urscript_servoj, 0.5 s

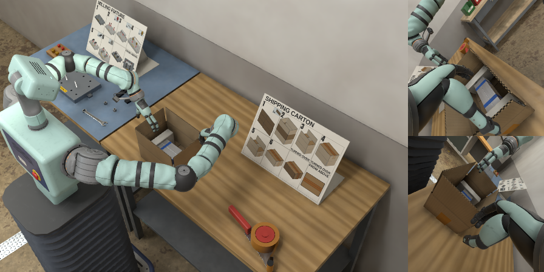R joints 56 64 -50 73 144 -92 -47, 500 -306 203, 0 0 -100, 3 100 0, 27, tips 13 20 104, 18 59 105, 4 59 105. L joints 77 39 -74 97 113 -59 -8, 417 -28 208, 0 -1 -100, 3 100 -1, 81, tips 13 18 99, 18 -97 99, 3 -98 101. Torso joints 371. Base. Camera -379 -1250 1643, 46 50 -73, 70 -71 -5
servoj([0.9743, 1.1161, -0.8765, 1.2826, 2.5056, -1.6130, -0.8201]) # right
rq_move(171) # right
set_thumb([0.013, 0.020, 0.104]) # right
set_index([0.018, 0.059, 0.105]) # right
set_middle([0.004, 0.059, 0.105]) # right
servoj([1.3458, 0.6815, -1.2925, 1.7016, 1.9794, -1.0306, -0.1483]) # left
rq_move(0) # left
set_thumb([0.013, 0.018, 0.099]) # left
set_index([0.018, -0.097, 0.099]) # left
set_middle([0.003, -0.098, 0.101]) # left
set_torso([0.371])
set_base([0.000, 0.000, 0.0000])

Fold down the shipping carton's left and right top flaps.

servoj([0.9493, 1.0467, -0.9238, 1.3130, 2.4074, -1.4833, -0.8345]) # right
rq_move(172) # right
set_thumb([0.013, 0.020, 0.105]) # right
servoj([1.2853, 0.6517, -1.3107, 1.6655, 1.9248, -0.9947, -0.1925]) # left
set_thumb([0.013, 0.019, 0.099]) # left
set_torso([0.373])
